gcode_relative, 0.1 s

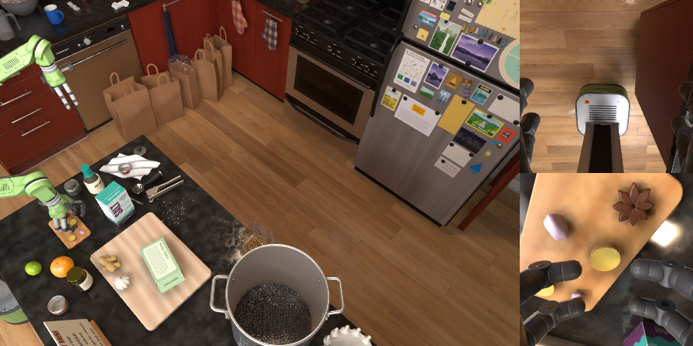R 376 -494 25, 11 -16 -98, 82 58 0, 38, tips 18 -27 130, 18 27 130, -18 27 130, -18 -27 130. L 635 -17 221, 0 0 -100, 0 -100 0, 126, tips 18 74 147, 18 -74 147, -18 -74 147, -18 74 147. Base. Camera 396 -1518 1324, 43 43 -79, 73 -68 2

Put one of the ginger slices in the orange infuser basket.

T1 G91 G1 X0.1 Y0.2 Z-5.4
